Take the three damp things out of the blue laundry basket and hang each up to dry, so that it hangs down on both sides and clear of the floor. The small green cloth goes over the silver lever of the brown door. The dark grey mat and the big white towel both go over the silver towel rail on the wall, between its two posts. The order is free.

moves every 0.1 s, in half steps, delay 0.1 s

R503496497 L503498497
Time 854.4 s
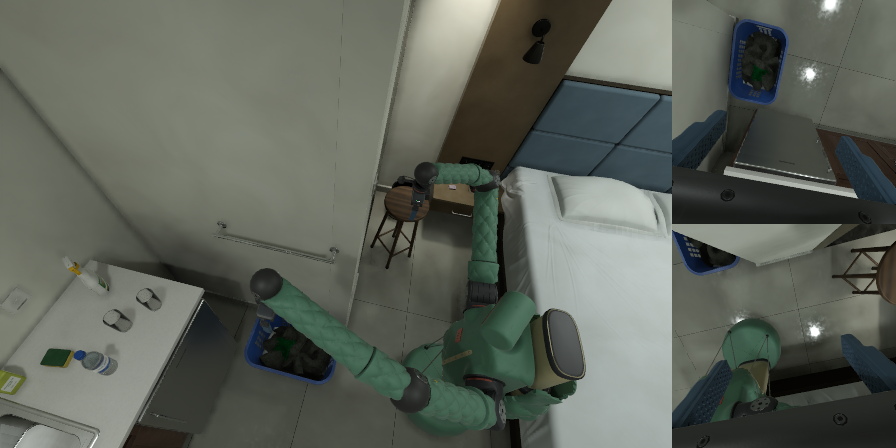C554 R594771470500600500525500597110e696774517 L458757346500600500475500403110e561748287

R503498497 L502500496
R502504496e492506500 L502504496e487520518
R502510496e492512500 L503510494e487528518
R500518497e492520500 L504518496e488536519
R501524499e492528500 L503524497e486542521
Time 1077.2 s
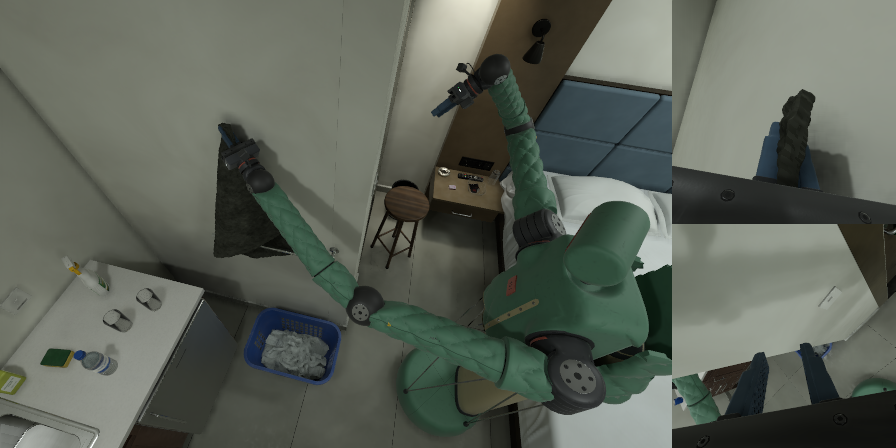C554 R594668495438578503564549559033e711709535 L415662464443453567576500565005e531728339

L507496496
hold
hold
hold
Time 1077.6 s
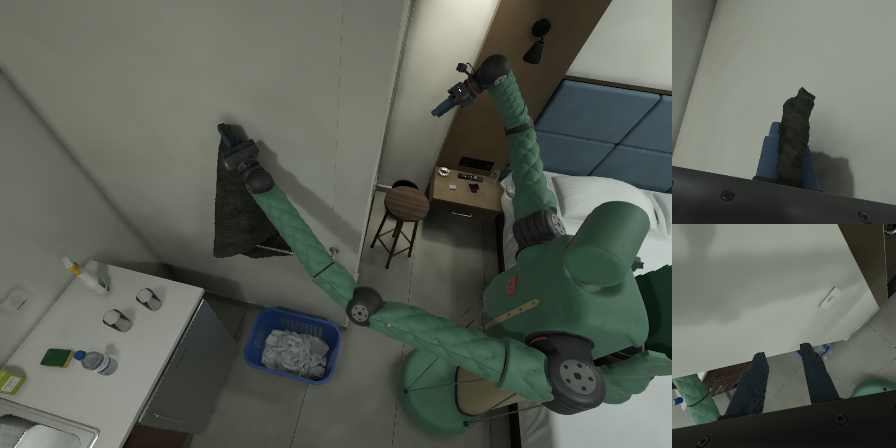C554 R594668495438578503564549559033e711709535 L414662463443453567576500565005e531727339

hold
hold
hold
hold
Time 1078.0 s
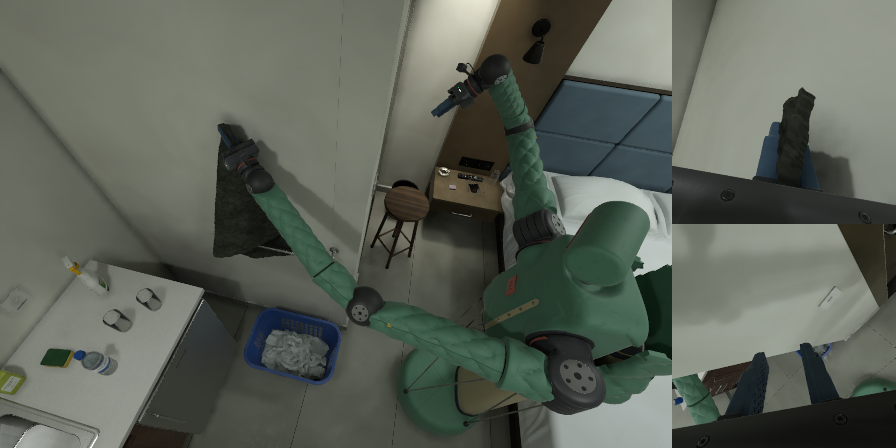C554 R594668495438578503564549559033e711709535 L414662463443453567576500565005e531727339

hold
hold
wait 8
L504514499501498499500
L501532499497496497500
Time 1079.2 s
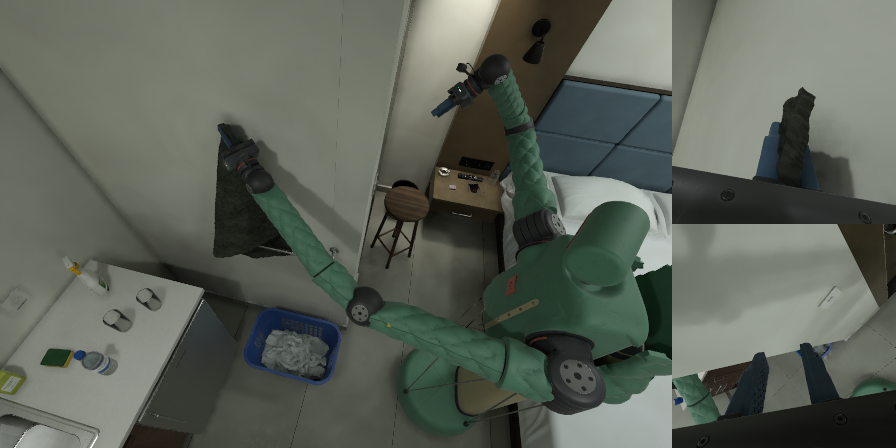C554 R594668495438578503564549559033e711709535 L414663463442453567576500565005e531728339

L497552500496496496500
L494558503496496496500
L493566501496496496500
L494566500496494496500
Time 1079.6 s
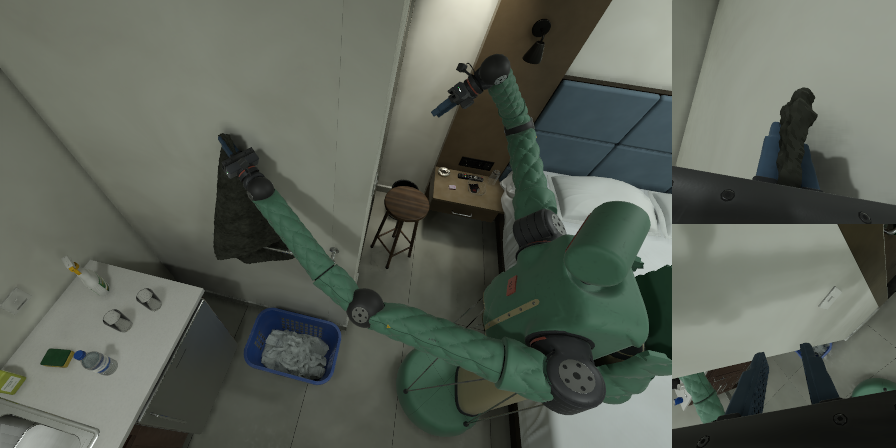C554 R594668495438578503564549559033e711709535 L411676464439457567574500567005e532734340

L494566500495494494500
L496566501495496494500
L496562498495496494500
L496566498495494494500
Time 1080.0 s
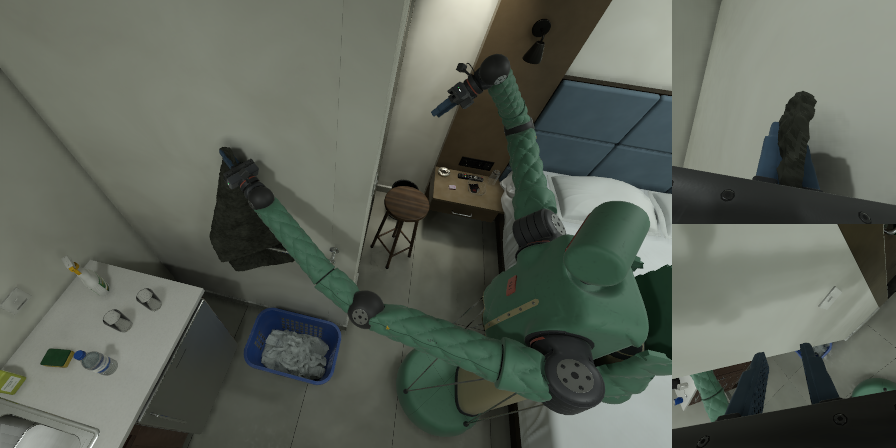C554 R594668495438578503564549559033e711709535 L408690464436463567572500569005e534740341

L500566500496496493500
L501566501495496494500
L501568499495498494500
L504568499493498493500
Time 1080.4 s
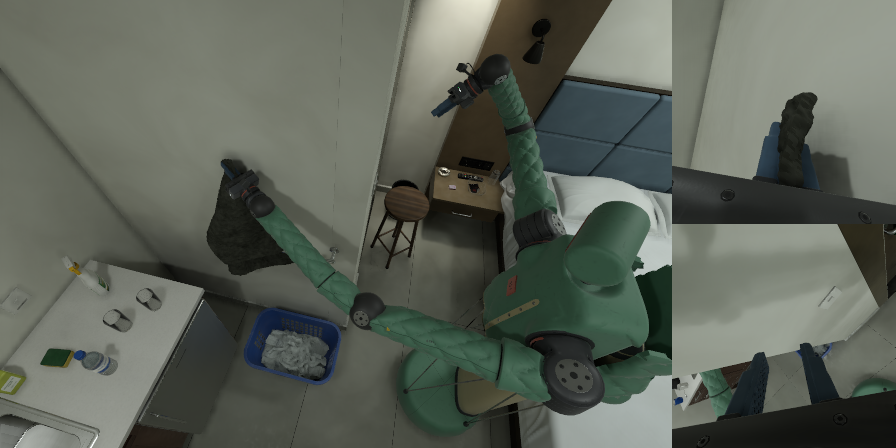C554 R594668495438578503564549559033e711709535 L406705465433468567571500571005e535746342

L506566497493498493500
L507568499495498491500
L507568499495498491500
L508564500493498493500
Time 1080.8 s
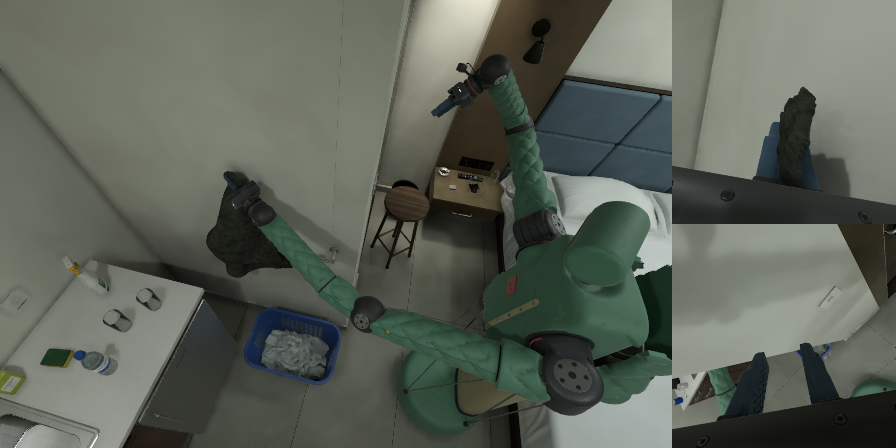C554 R594668495438578503564549559033e711709535 L405720465431474568570500571005e537751342

L510558499495498494500
L511542498496498496500
L511520498
hold
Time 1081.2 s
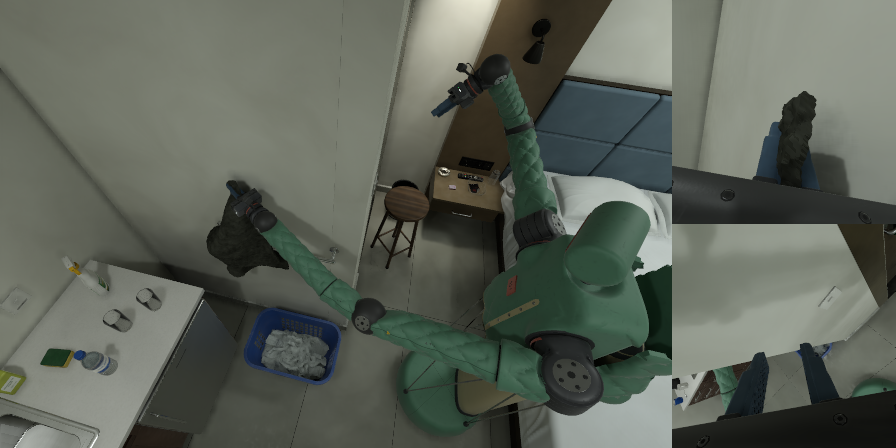C554 R594668495438578503564549559033e711709535 L404730465430479568570500572005e538755342

hold
hold
hold
hold
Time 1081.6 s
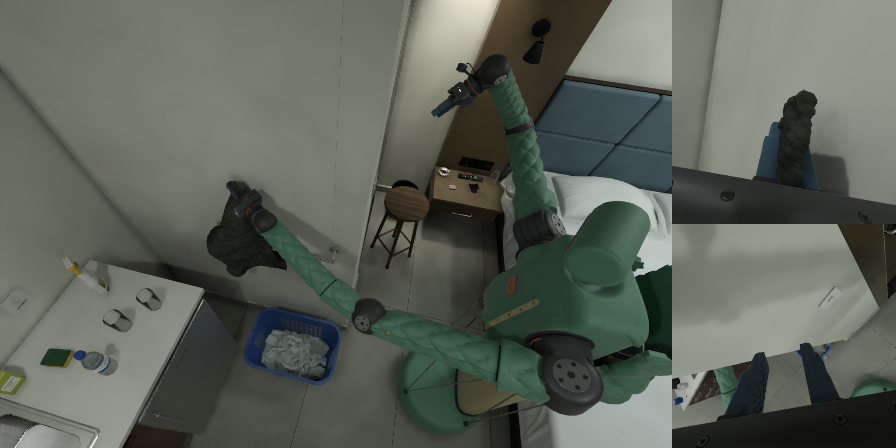C554 R594668495438578503564549559033e711709535 L404730465430479568570500572005e538755342

hold
hold
hold
hold
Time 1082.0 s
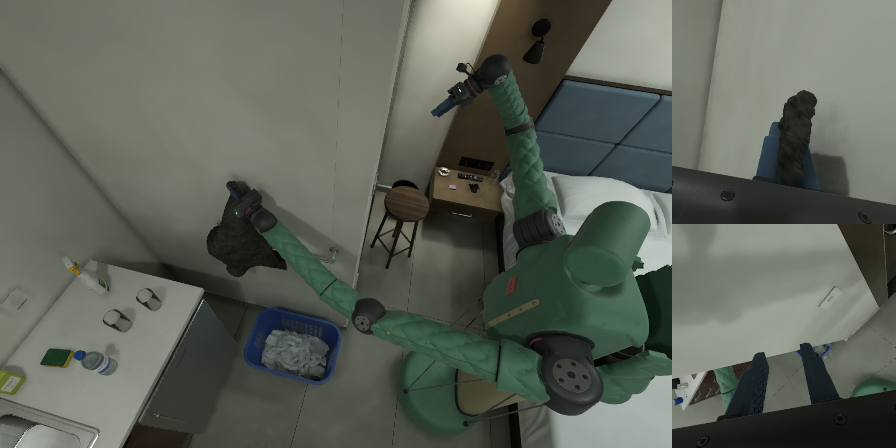C554 R594668495438578503564549559033e711709535 L404730465430479568570500572005e538755342

hold
hold
hold
hold
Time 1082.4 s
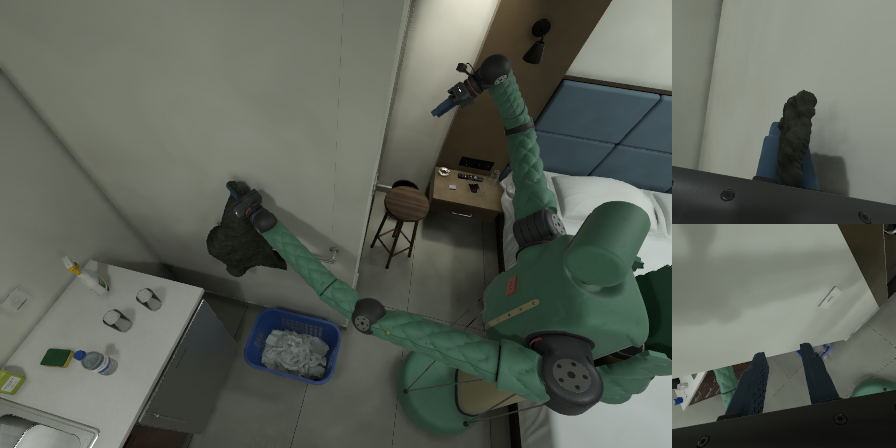C554 R594668495438578503564549559033e711709535 L404730465430479568570500572005e538755342

hold
hold
hold
hold
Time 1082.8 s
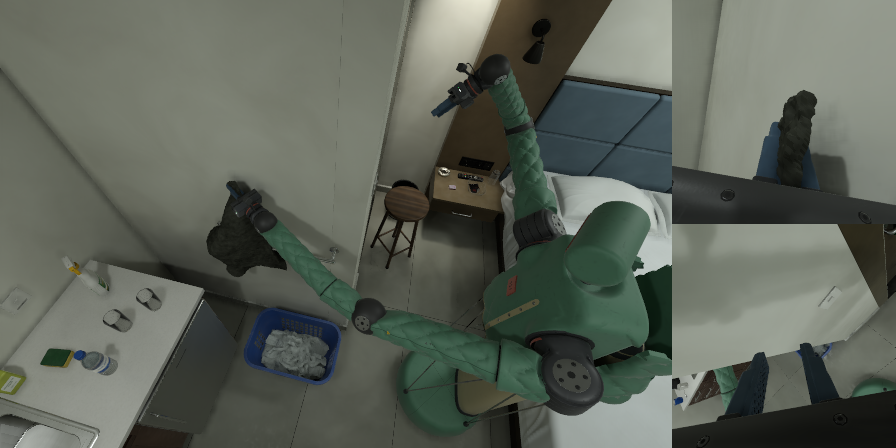C554 R594668495438578503564549559033e711709535 L404730465430479568570500572005e538755342

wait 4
L512512492503500492500
L510530485506500483500
L511550476509500478500
L511556474512500475500
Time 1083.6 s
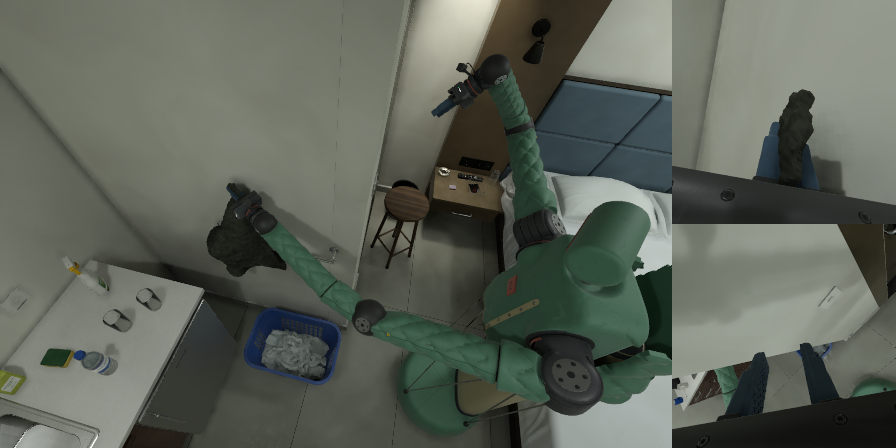C554 R594668495438578503564549559033e711709535 L404735463429482568570493571005e539760341

L508560468515500472500
L507550463515500472500
L506540462519498471500e511520506
L506530462525496471500e515518513
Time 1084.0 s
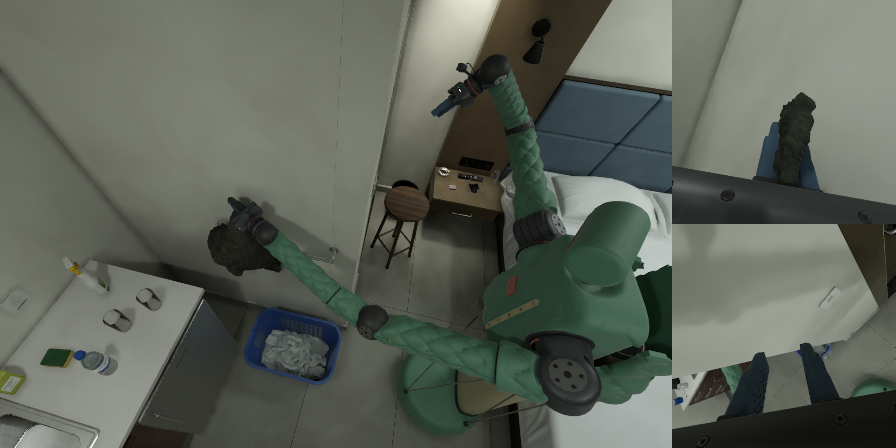C554 R594668495438578503564549559033e711709535 L403748456426490566566473570005e544773341

L500522459528494471500e523514528
L499522457528494471500e527512538
L496520455526494473500e525508539
L496522452528494471500e523504536
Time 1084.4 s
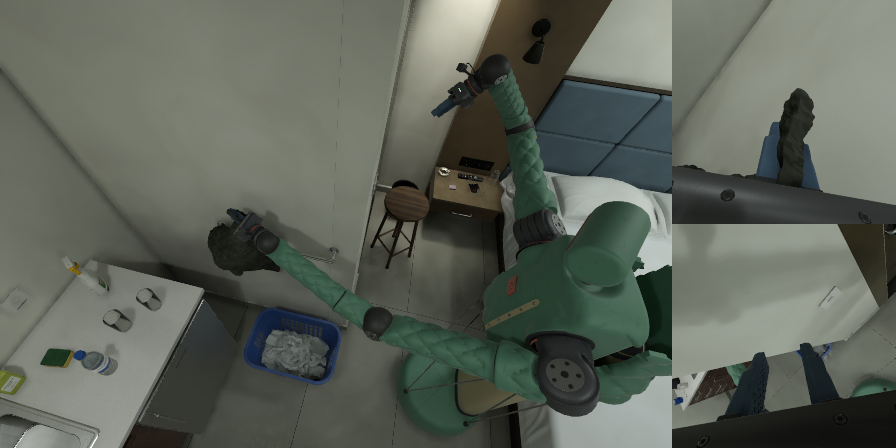C554 R594668495438578503564549559033e711709535 L402754447422493562556447564005e552781346

L495520450528494471500e520500533
L495520450528494471500e519496532
L496522452526494473500e513496526
L498520450526494473500e505498512
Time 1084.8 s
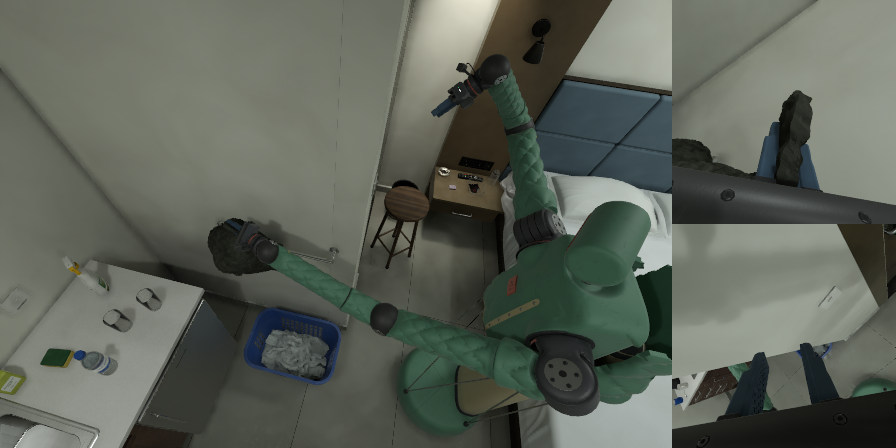C554 R594668495438578503564549559033e710709535 L400759438419497558541426553005e559786351

L498522450528494471500e499500499
L496518452528494471500e493500490
L495520450528494471500e492498491
L498522450528494471500e493500493
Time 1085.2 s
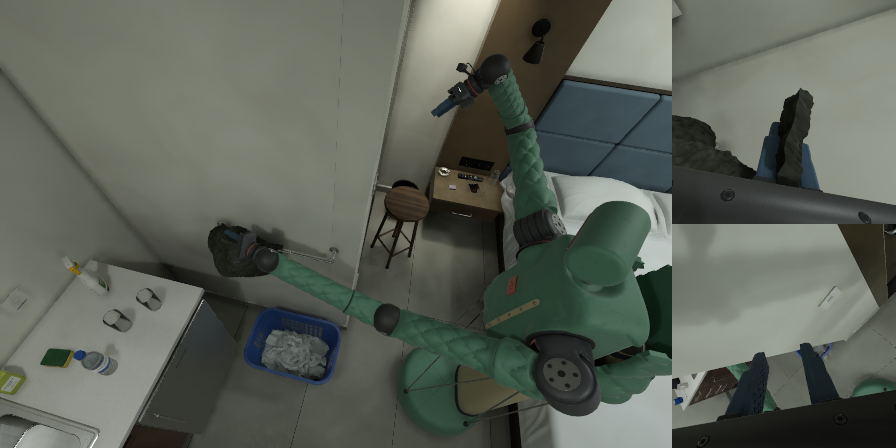C554 R594668495438578503564549559033e710709535 L399765428417503555522410538005e561790350

L499520452528496471500e491500487
L497520453525496471500e487500480
L496520452527496470500e484498474
L499520455526494473500e484500471
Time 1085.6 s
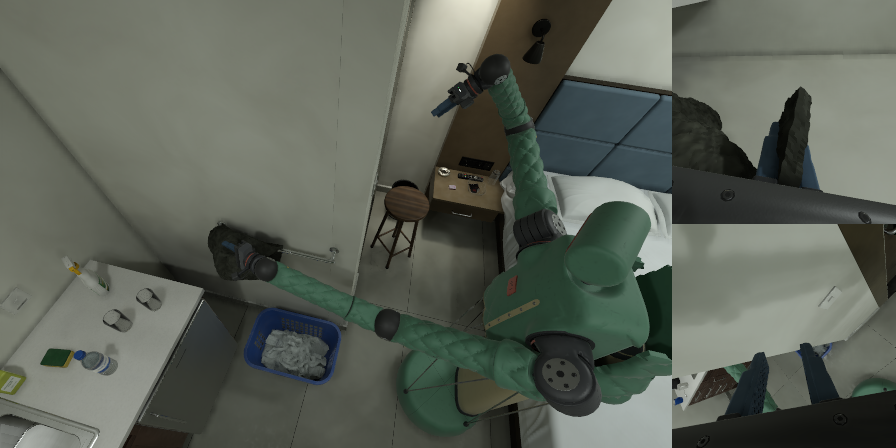C554 R594668495438578503564549559033e710709535 L398770418416510554502402520005e561794345

L500516459522496477500e484500471
L500514467518498481500e483496475
L499504482512498489500e483490488
Le487484498
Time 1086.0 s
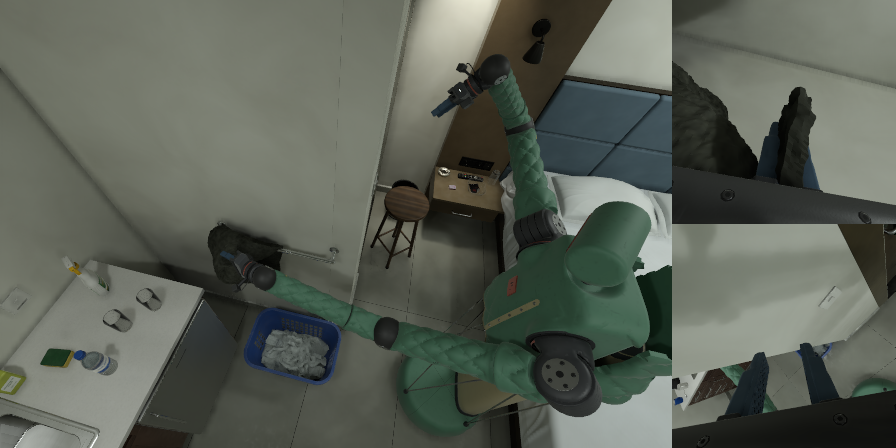C554 R594668495438578503564549559033e711709535 L397774411417514553486401505005e559797340

hold
hold
hold
hold
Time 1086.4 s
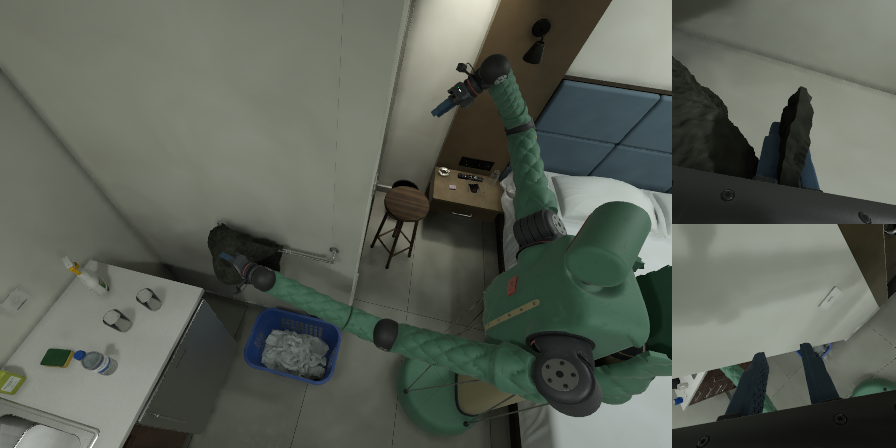C554 R594668496438578503564549559033e711709535 L397774411416514553486401505005e559797339

hold
hold
hold
hold
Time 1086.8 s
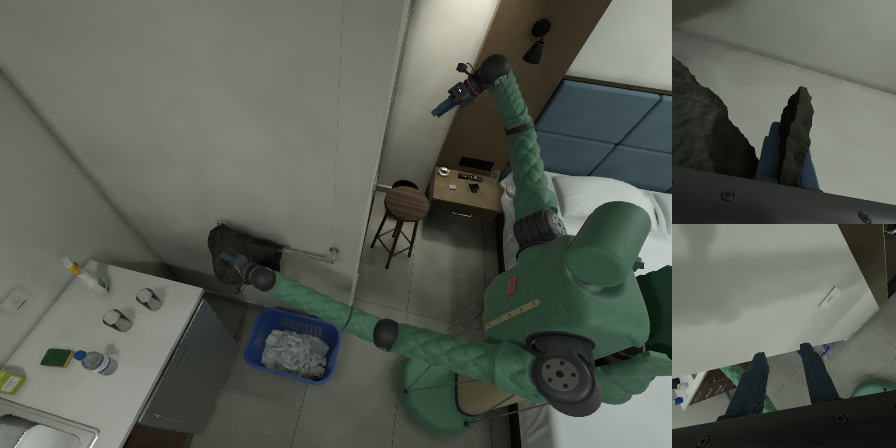C554 R594668495438578503564549559033e711709535 L397774411416514553486401505005e559797339

hold
hold
hold
hold
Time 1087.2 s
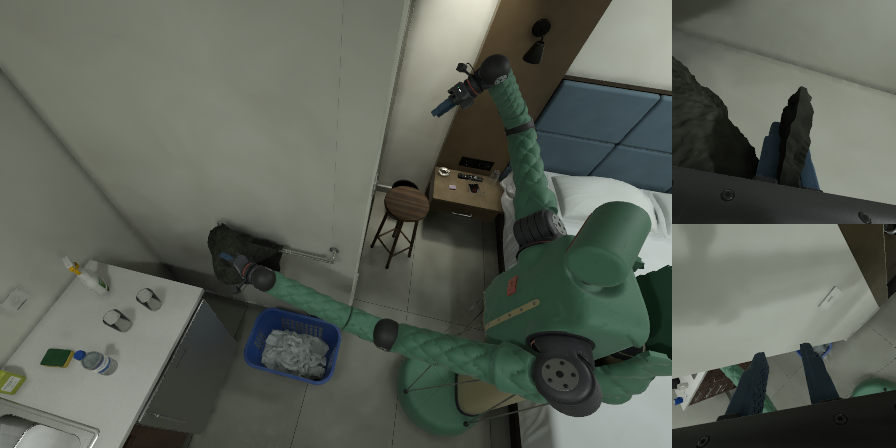C554 R594668495438578503564549559033e711709535 L397774411416514553486401505005e559797339

hold
R503498494 L504498496
R503504494e497510500 L503502497e488492505
R503512497e497518500 L503510497e488498505
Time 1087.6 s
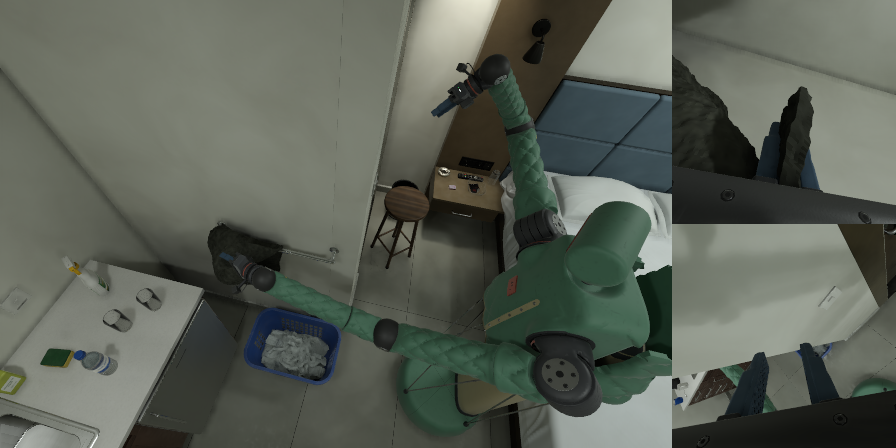C554 R594668495438578503564549559033e711710535 L397775411416514553486401505005e560797339

R503518497e496524501 L502518496e488506505
R502524496e497528500 L502522496e490510504
R503528494e497534500 L502530496e490518504
R502536496e497540500 L503536497e490524504
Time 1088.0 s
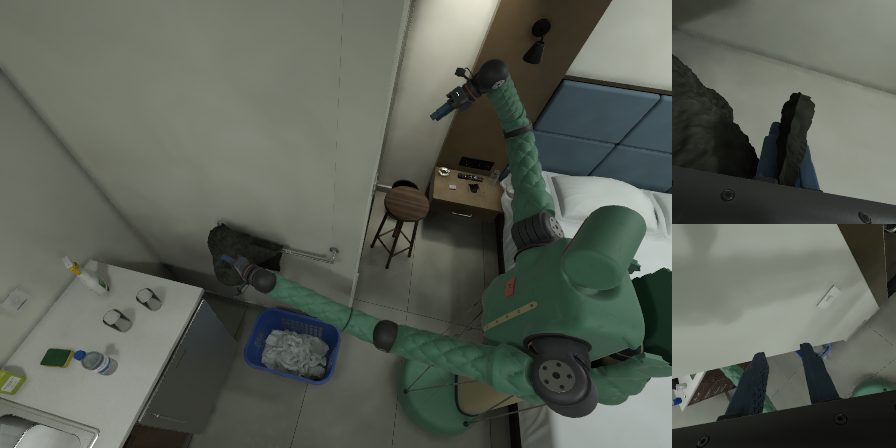C554 R594674495438578503564549559033e711716535 L397780411416514553486401505005e559803340

R503540494e500544500 L503540497e490528504
R503546494e503548500 L502546496e490530504
R504550496e503550500 L503550494e491532503
R502546496e500548500 L504546496e491530503
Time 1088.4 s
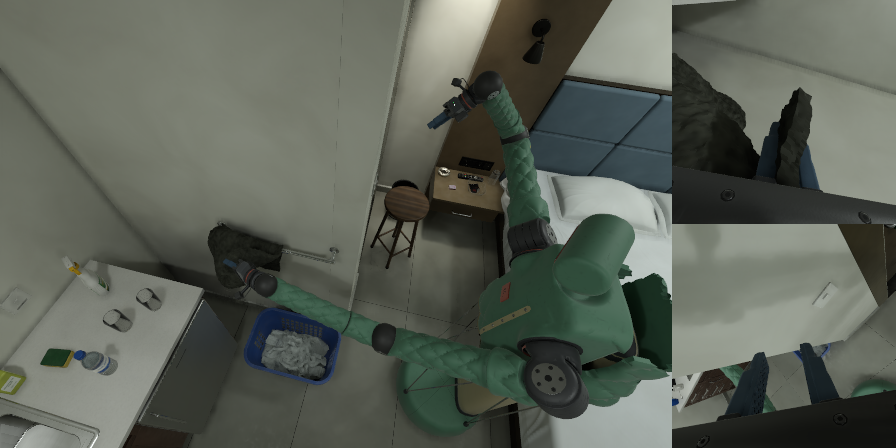C554 R594684495438578503564549559033e712726535 L397790411416514553486401505005e560813339

R502540496e497542500 L503536497e490526504
R503536494e496542501 L502536496e488524505
R503536494e497544500 L502538496e488526505
R502538496e497542500 L503538497e490526504
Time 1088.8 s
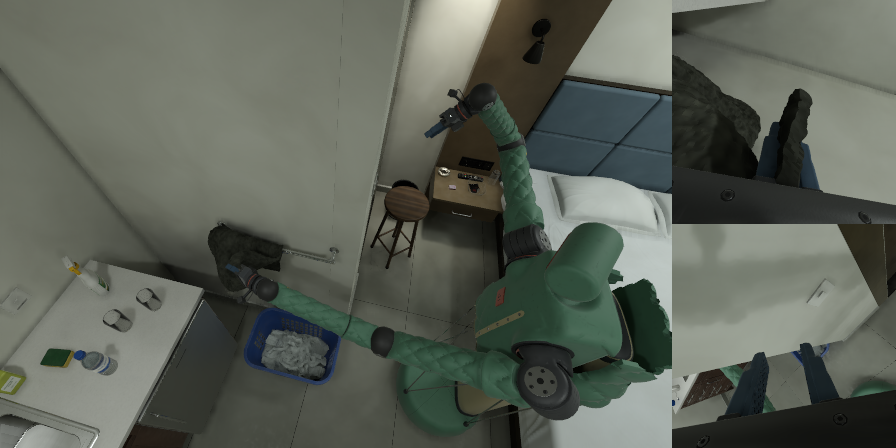C554 R594694495438578503564549559033e712735535 L397800411416514553486401505005e560822339

R502536496e497542500 L503536497e490526504
R502536496e497542500 L503536497e490526504
R503536494e497544500 L503536497e490526504
R504540496e500544500 L502540496e490528504
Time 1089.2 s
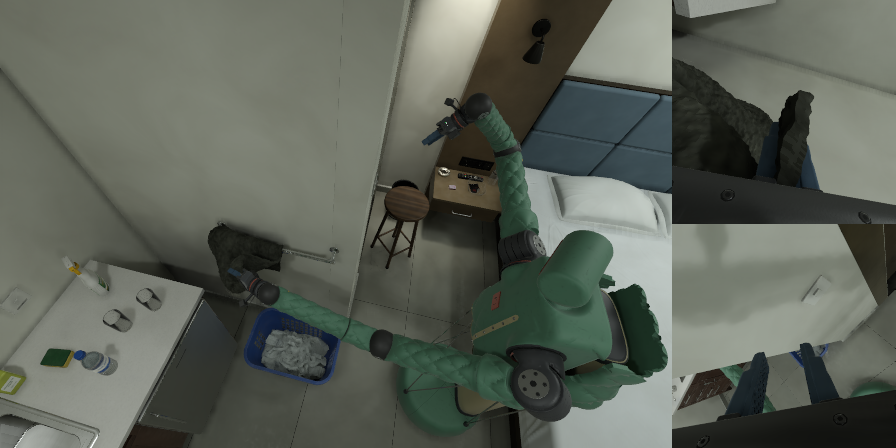C554 R594702495438578503564549559033e712744535 L397808411416514553486401505005e560831339

R502540496e499544501 L502538496e490528504
R502540496e500544500 L503540497e490528504
R502534496e497542500 L503534497e490526504
R503536497e499542501 L503536497e490526504
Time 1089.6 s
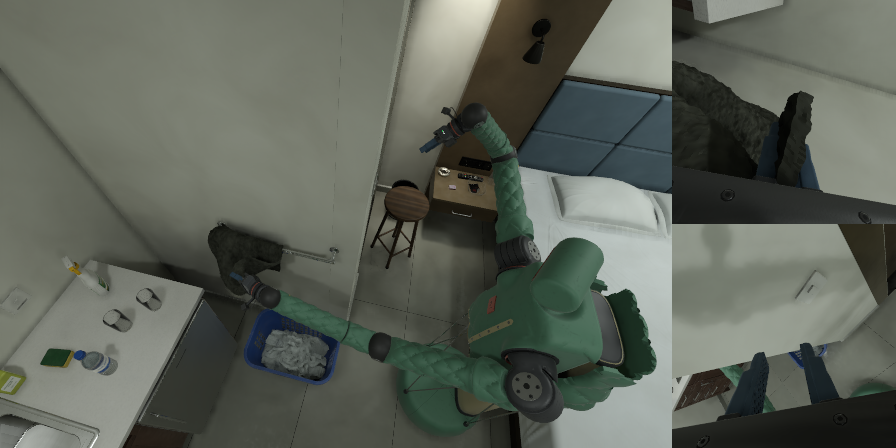C554 R594712495438578503564549559033e712753535 L398818411416515553486401505005e559840339

R503540494e499544501 L502538496e490528504
R503538494e499544501 L502538496e490528504
R502536496e497542500 L503536497e490528504
R503536497e497542500 L503538497e491528505
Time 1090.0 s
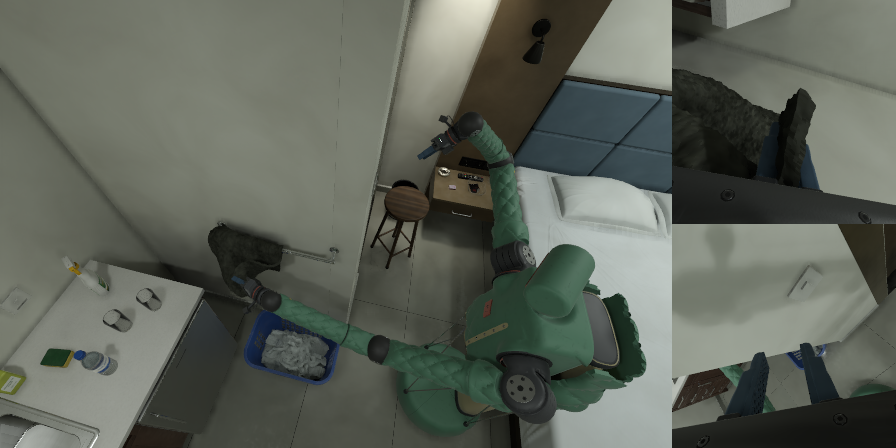C554 R594720495438578503564549559033e712762535 L397826411416514553486401505005e559849339

R503534497e497542500 L501536499e491526505
R502538496e500544500 L501538499e490528504
R502540496e499544501 L502538496e491530503
R502538496e500544500 L502538496e491530503
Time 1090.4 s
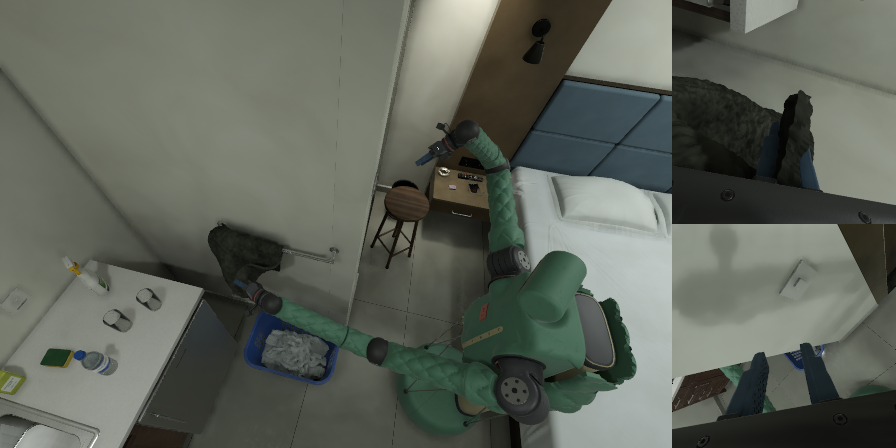C554 R594729495438578503564549559033e712771535 L397836411416514553486401505005e559858339

R502536496e497542500 L503536497e491528503
R504538496e500544500 L503538497e491530503
R503540497e500544500 L502540496e491530503
R502540496e500544500 L502540496e491530503
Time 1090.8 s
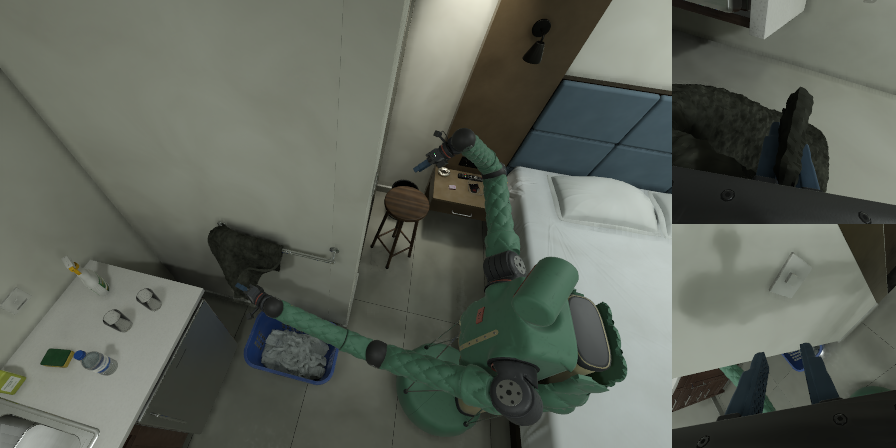C554 R594738495438578503564549559033e712780535 L398844411416514553486401505005e559867339

R502538496e499544501 L501538499e493530504
R502536496e497544500 L501536499e491530505
R502540496e497546500 L503540497e493532504
R502538496e500544500 L503538497e491530503
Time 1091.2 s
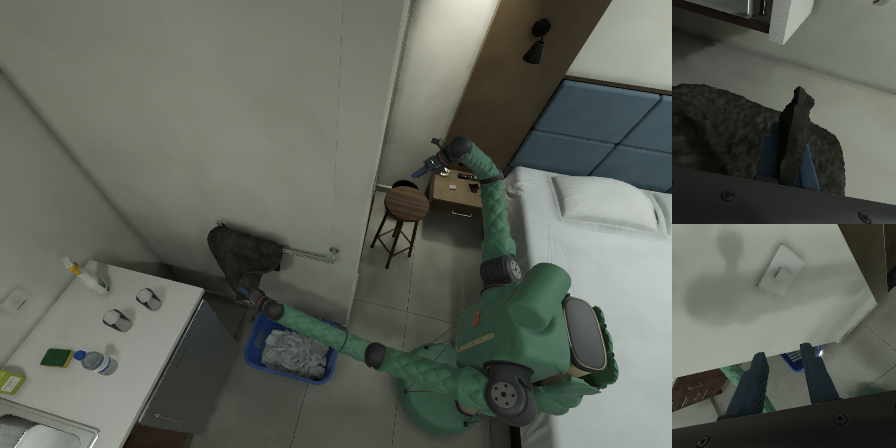C554 R594748495438578503564549559033e711789535 L397854411416515553486401505005e559876339

R503538497e500544500 L503536497e491528503
R503534497e500542500 L500534497e491528503
R502538496e500544500 L500538497e491530503
R502540496e500546500 L503542497e493532504
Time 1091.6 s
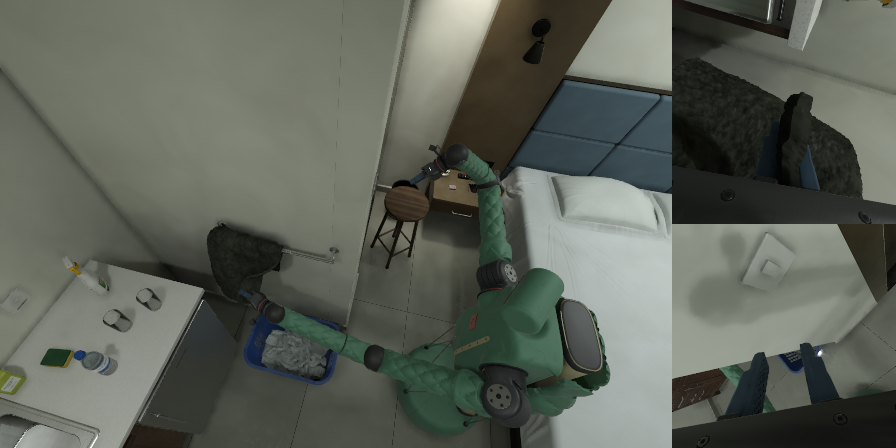C554 R594756495438578503564549559033e711798535 L397862411416514553486401505005e559885339

R502538496e500544500 L503538497e494532503
R503534497e496542501 L501532499e493530504
R503526497e491540503 L500528497e491530505
R502520496e493530501 L502520496e491520505
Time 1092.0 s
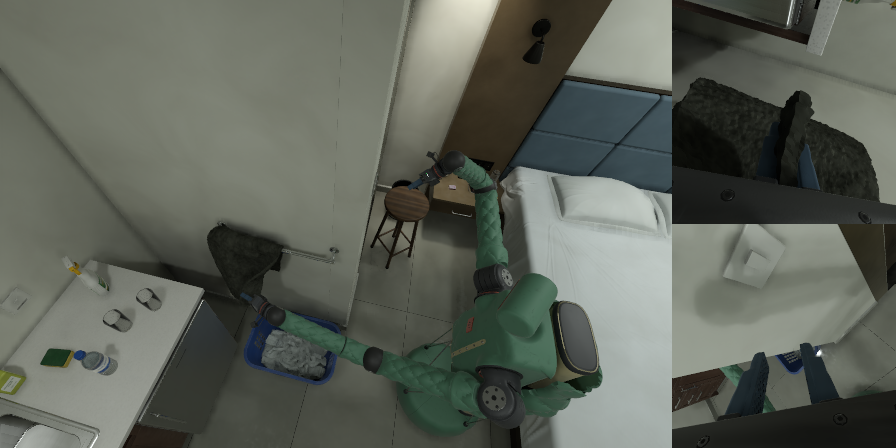C554 R594765495438578503564549559033e711807535 L398871411416514553486401505005e559893340

R502514496e497522500 L502514496e493508504
R502506496 Le494498503
L500502497
L500500497
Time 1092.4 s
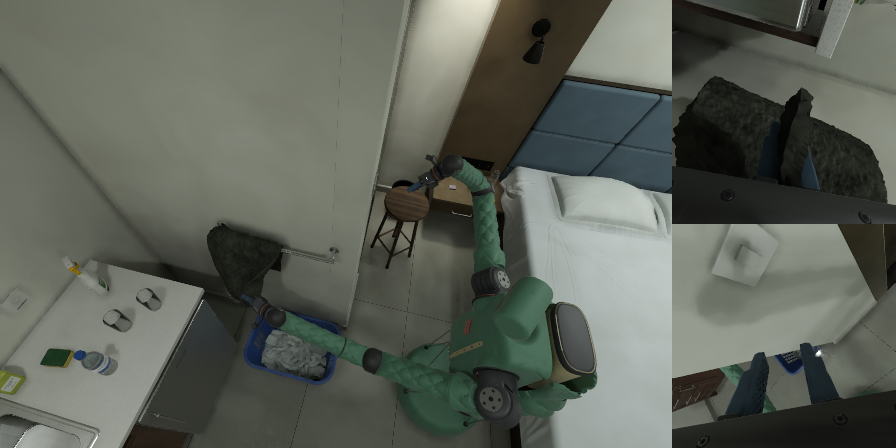C554 R594768495438578503564549559033e710809535 L398874411416514553486401505005e559896340

hold
hold
hold
hold
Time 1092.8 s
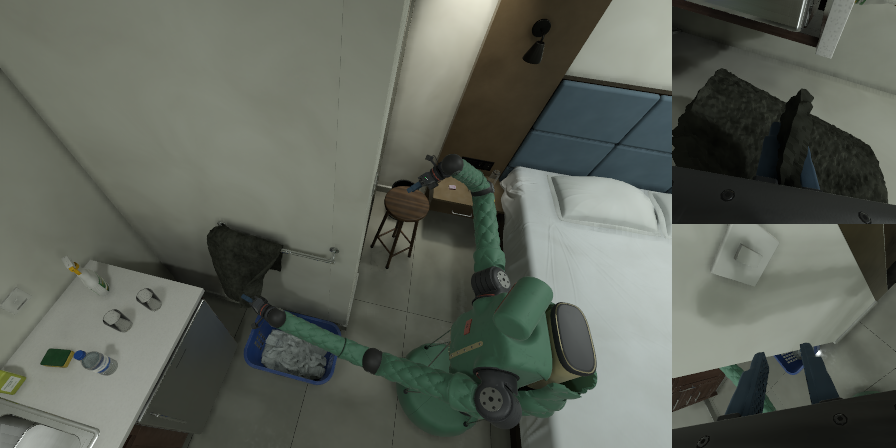C554 R594768495438578503564549559033e710809535 L398874411416514553486401505005e559896340

hold
hold
hold
hold
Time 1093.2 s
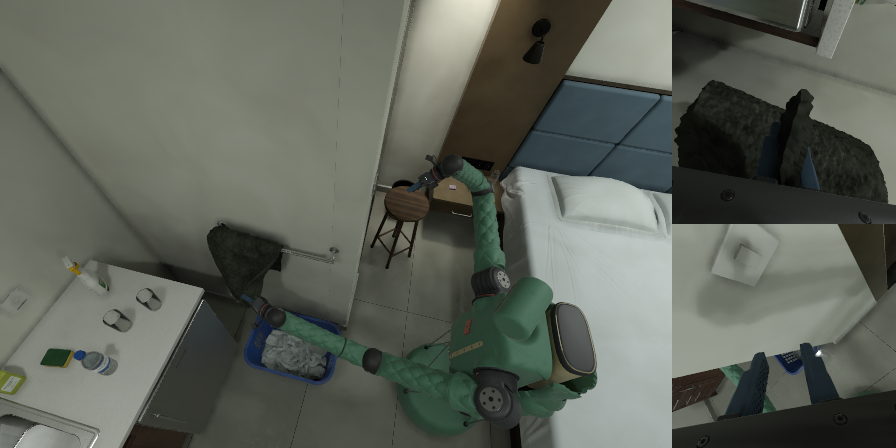C554 R594768495438578503564549559033e710809535 L398874411416514553486401505005e559896340

hold
hold
hold
hold
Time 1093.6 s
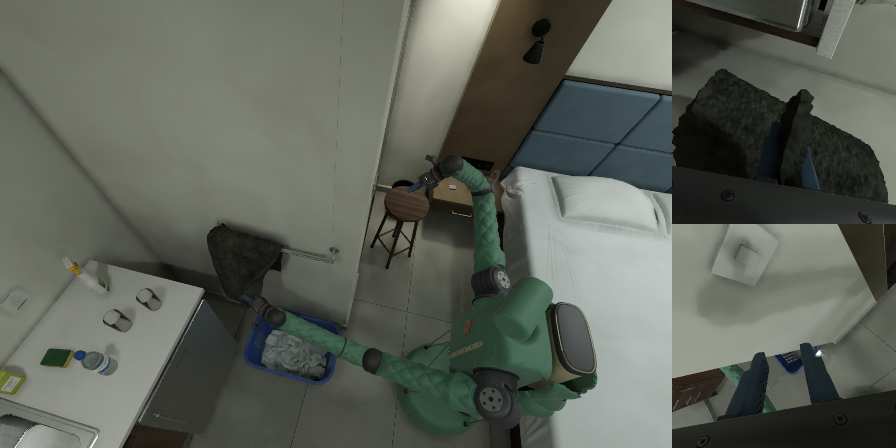C554 R594768495438578503564549559033e710809535 L398874411416514553486401505005e559896340

hold
hold
hold
hold
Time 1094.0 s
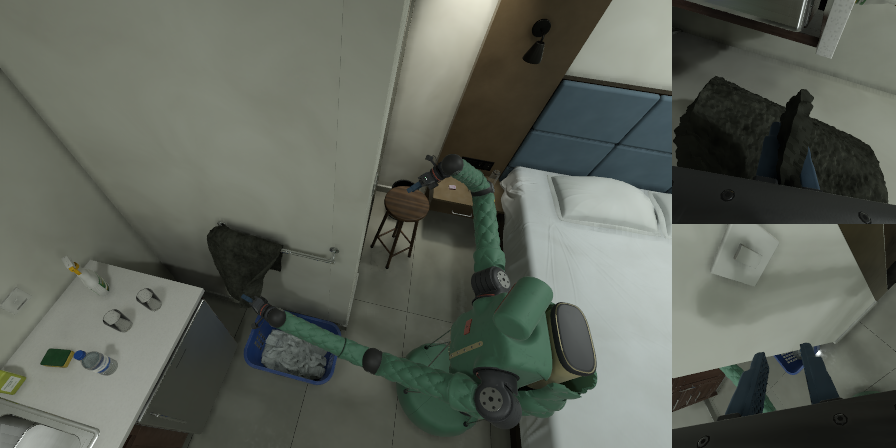C554 R594768495438578503564549559033e710809535 L398874411416514553486401505005e559896340

hold
hold
hold
hold
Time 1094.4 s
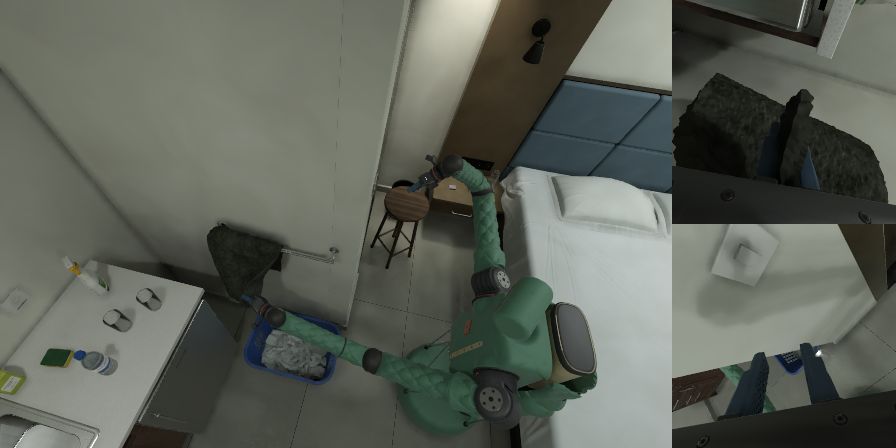C554 R594768495438578503564549559033e710809535 L398874411416514553486401505005e559896340

hold
hold
hold
hold
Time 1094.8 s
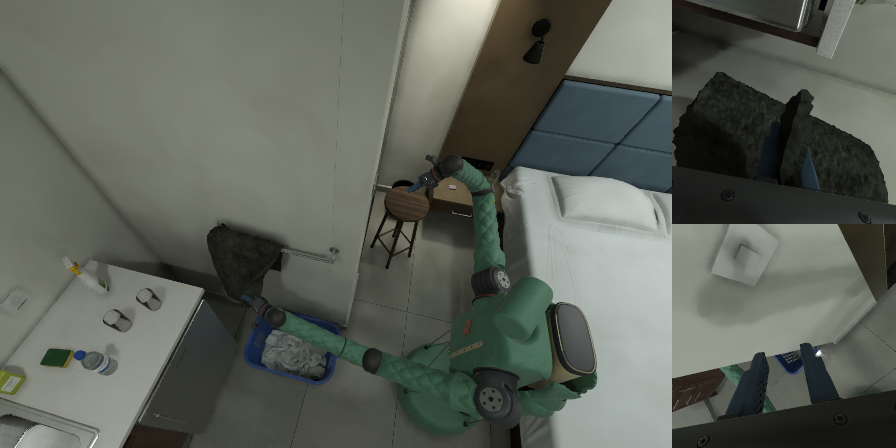C554 R594768495438578503564549559033e710809535 L398874411416514553486401505005e559896340

hold
hold
hold
L500498497500500500540
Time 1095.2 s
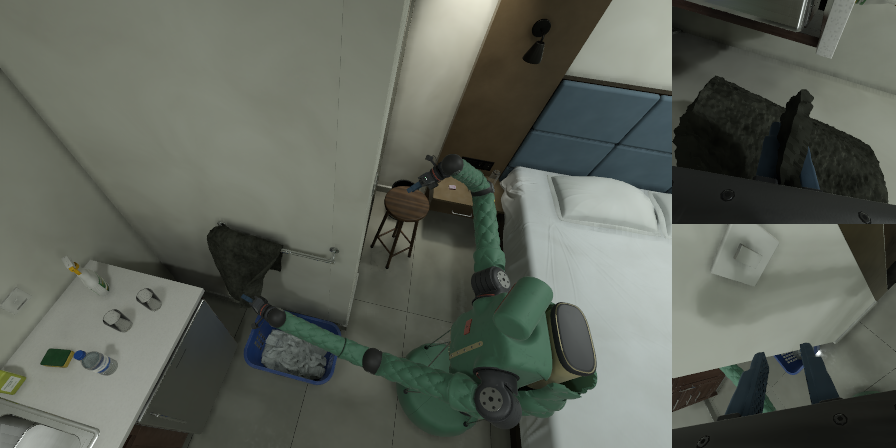C554 R594768495438578503564549559033e710809535 L398874411416514553486401505005e559896340

L500498497500500500540
L502498496501500499540
L503496497501500499535
hold
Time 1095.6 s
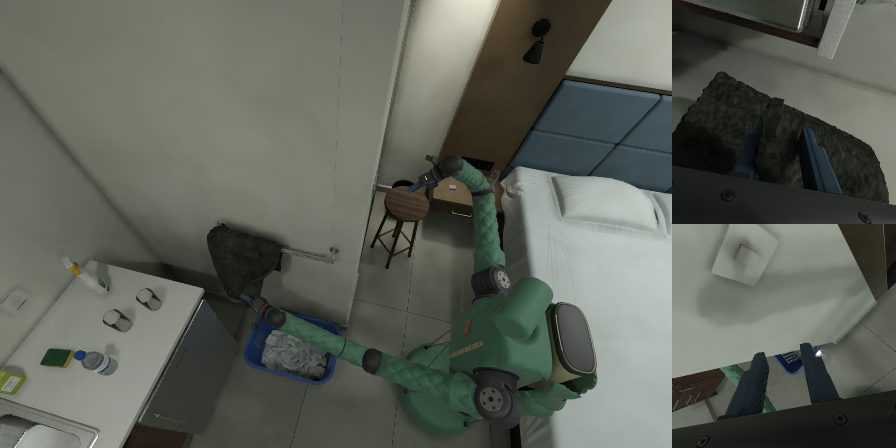C554 R594768495438578503564549559033e710809535 L397874411417514553486401504052e559896339

L503494500
hold
hold
hold
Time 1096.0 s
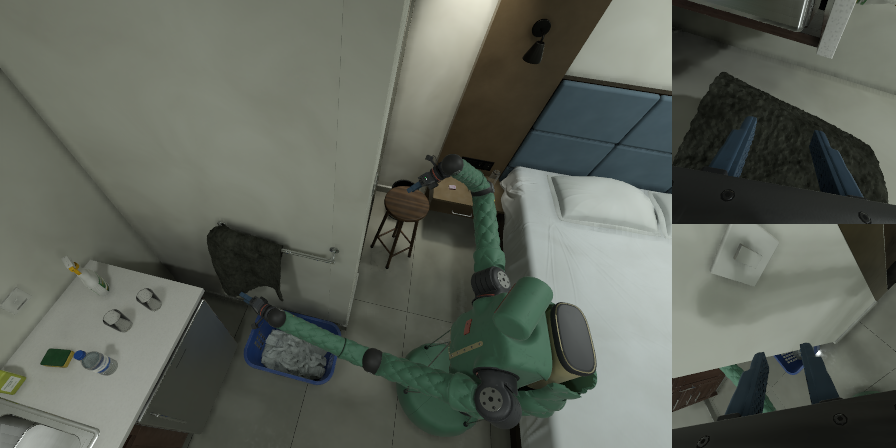C554 R594768495438578503564549559033e710809535 L398874411417514553486401504054e559896340

hold
hold
hold
hold
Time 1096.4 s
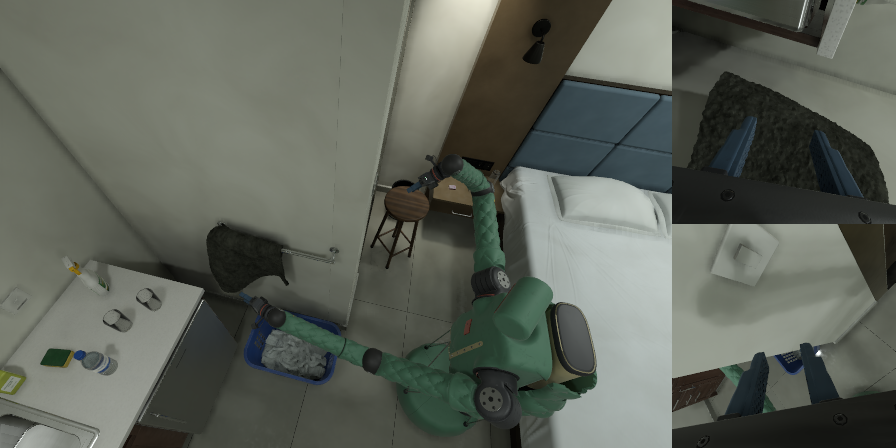C554 R594768495438578503564549559033e710809535 L398874411417515553486401504054e559896340

hold
hold
L515500472496500498500
L529502446492500500500
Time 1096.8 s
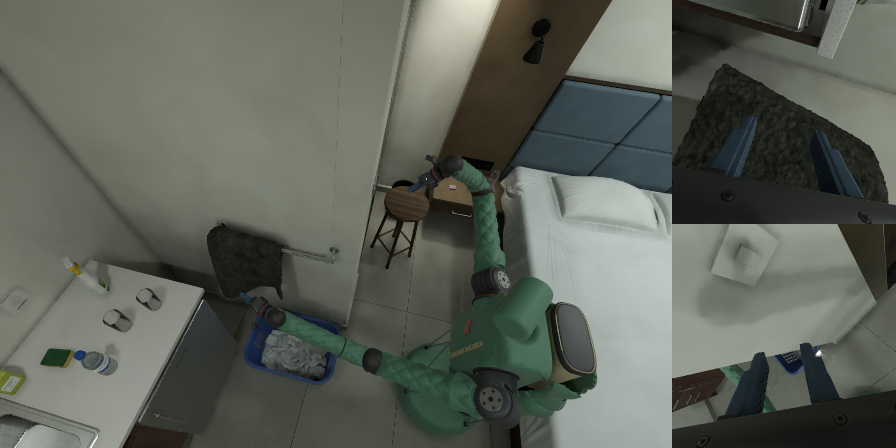C554 R594768495438578503564549559033e710809535 L398874411417515553485401505054e560898339

L542506422489500500500e523552454
L551504414487502498500e516558423
L545504431486502497500e489544382
L533506456487502495500e468520366
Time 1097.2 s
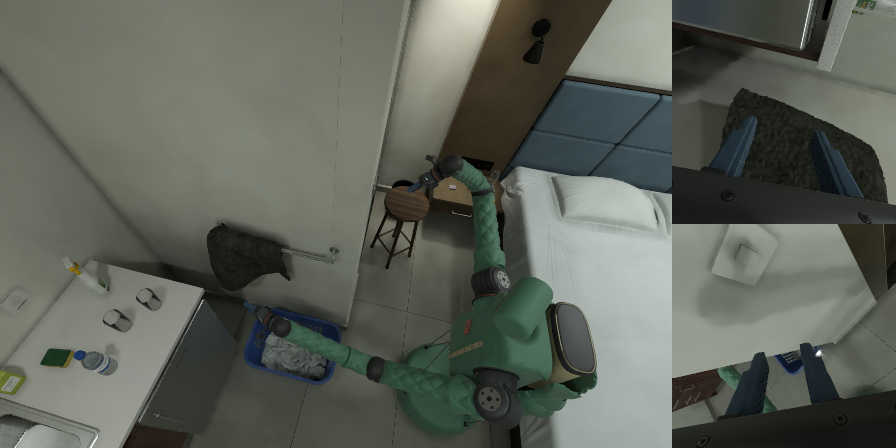C554 R594768495438578503564549559033e710809535 L407876395417521552484402514054e563910323

L527510470487502495500e466504384
L526510473487502495500e478500417
L529508473487502495500e488502440
L543510461481502491500e491502435
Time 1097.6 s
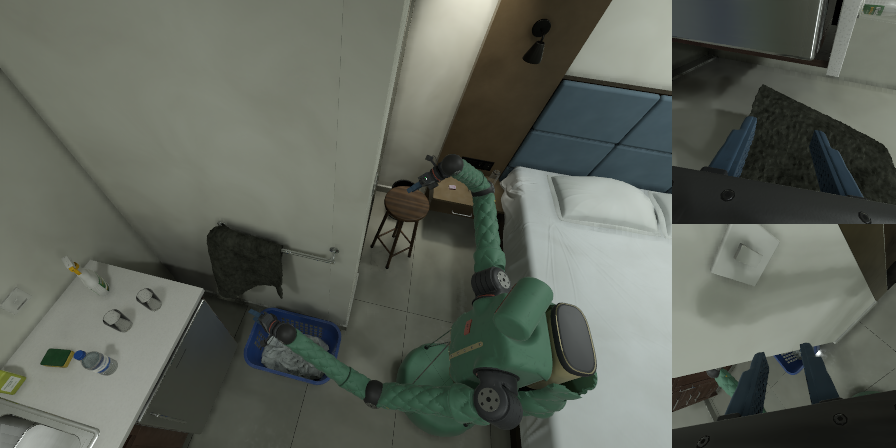C554 R594768495438578503564549559033e711810535 L413878388418529550481405523054e559912303

R503496497 L560516444472504488500e496506422
L563518441471504489500e501508428
L553516454475502491500e503506451
L531508474485502492500
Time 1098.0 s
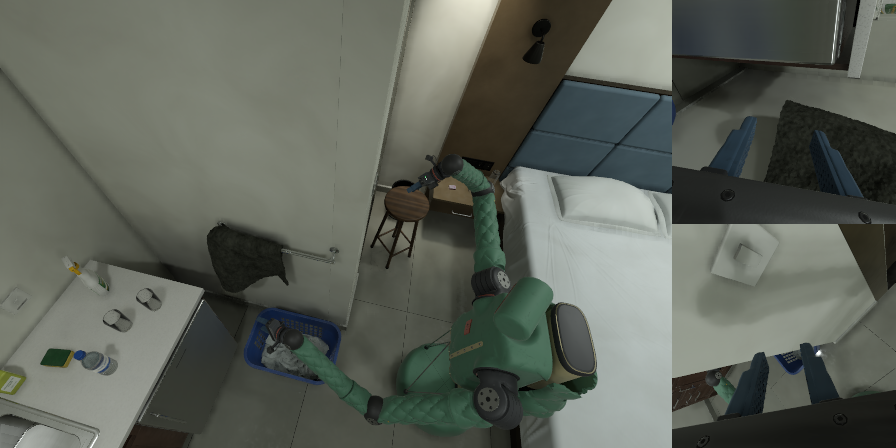C554 R594768495438578503564549559033e711810535 L424882378421543545475412541054e560914287

L512502489
hold
hold
hold
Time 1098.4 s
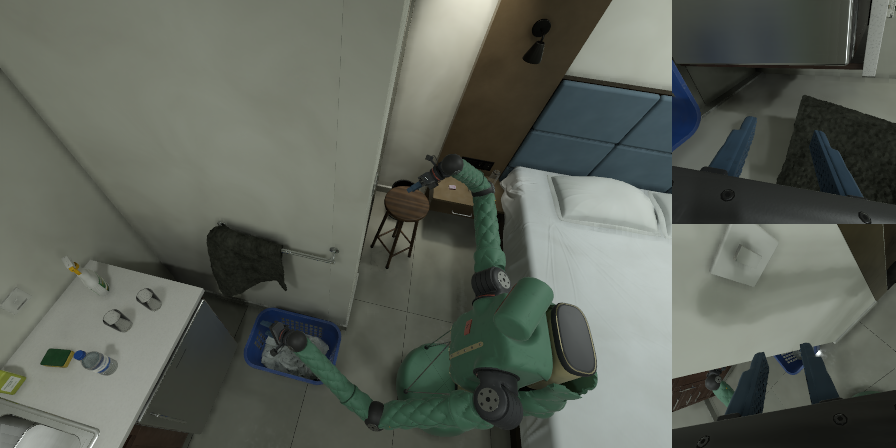C554 R594768495438578503564549559033e711810535 L427883376423547543473415545054e560914286

hold
hold
hold
L501498499
